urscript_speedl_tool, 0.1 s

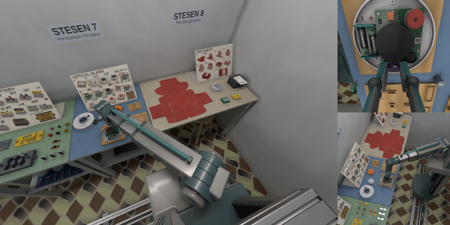R -377 771 427, 0 100 0, -35 0 94, 21. Base. Camera 830, 0 81 59, 100 0 0

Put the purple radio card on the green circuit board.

speedl(in_tool([0.000, -0.001, 0.030, 0.00, 0.00, 0.00]), a=5)
rq_move(230)
set_base([0.000, 0.000, 0.00])
